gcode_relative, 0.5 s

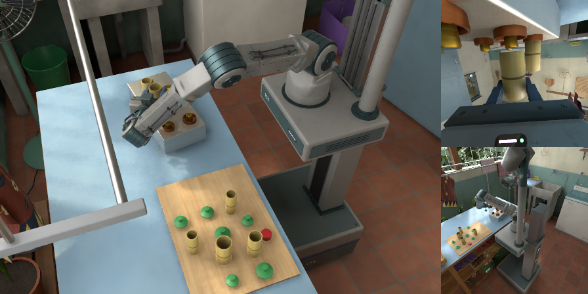R 541 -162 974, -47 -88 -9, 88 -47 -1, 44. Base. Camera 712 947 1896, -23 -63 -74, -94 34 0

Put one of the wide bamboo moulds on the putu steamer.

G91 G1 X0.6 Y1.0 Z-22.6 A0.0 B0.0 C0.0 S33.9
